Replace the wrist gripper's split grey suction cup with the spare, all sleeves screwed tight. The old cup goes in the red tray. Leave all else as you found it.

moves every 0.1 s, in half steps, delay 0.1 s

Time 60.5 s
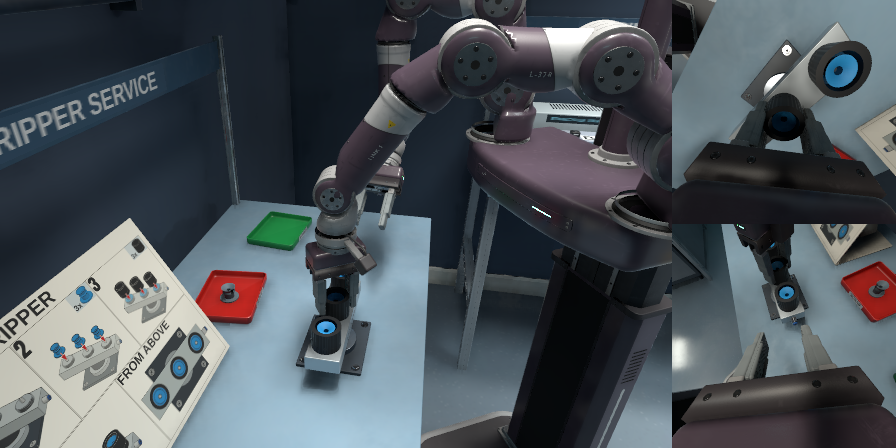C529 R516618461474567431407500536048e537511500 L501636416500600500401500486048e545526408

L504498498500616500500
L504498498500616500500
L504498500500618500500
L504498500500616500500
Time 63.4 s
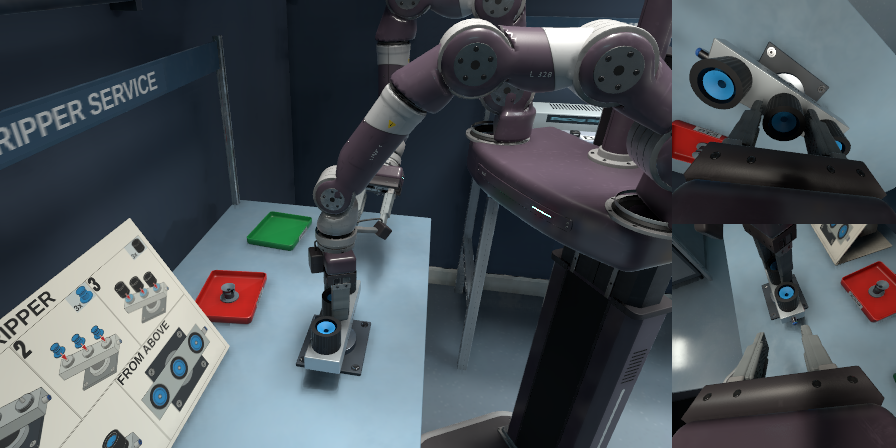C529 R516618462474567431407500536048e537511500 L501636416500600500541500409058e545526408

L502500499500382500500
L502498499500382500500
L502498499501382502500
L502498499501384502500
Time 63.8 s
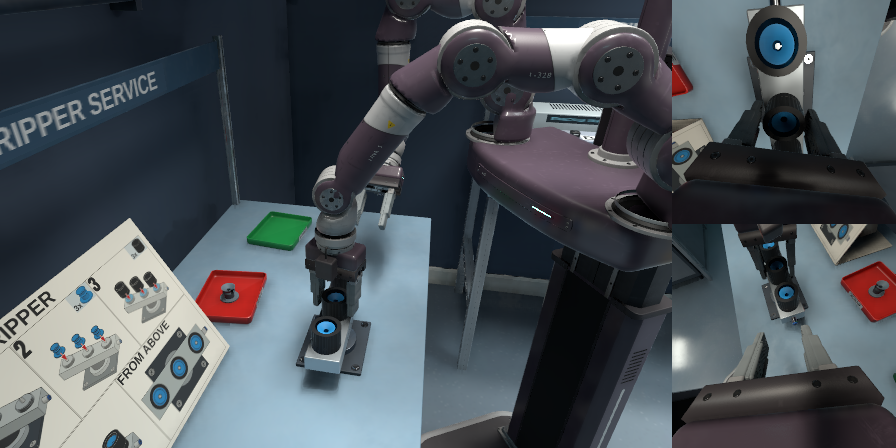C529 R516618462474567431407500536048e537511500 L500636416500600500597500476058e545526409

L504498498500384500500
L504498498500384500500
L503498501501402502460
L502498499501482502460
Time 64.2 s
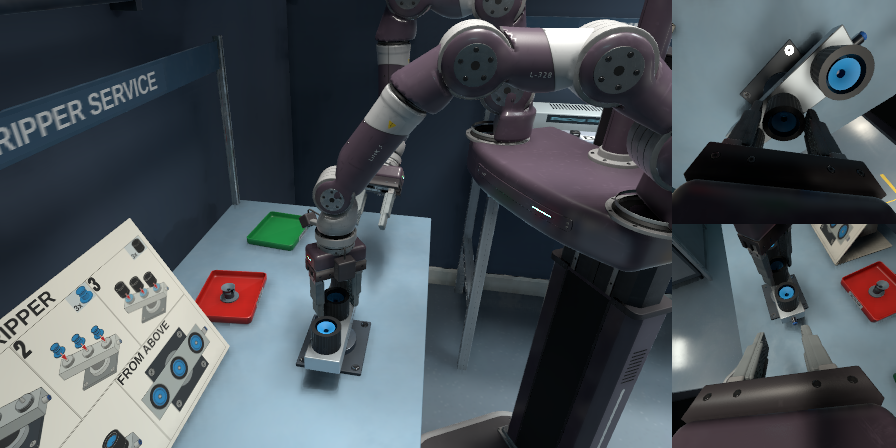C529 R516618462474567431407500536048e537511500 L500636416500600500583500556049e545526408

L504498498500570500460
L504498498500610500490
L504498498500618500490
L504498498500618500490
